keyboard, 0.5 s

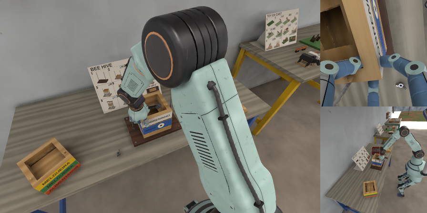R -85 618 471, 8 97 21, -34 23 -91, 22, tips 0 -21 147, 16 8 145, -16 8 144. Base. Camera 1521, 0 74 68, 100 0 0

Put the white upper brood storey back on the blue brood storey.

> f2 s1 x15 middle -1 1 0
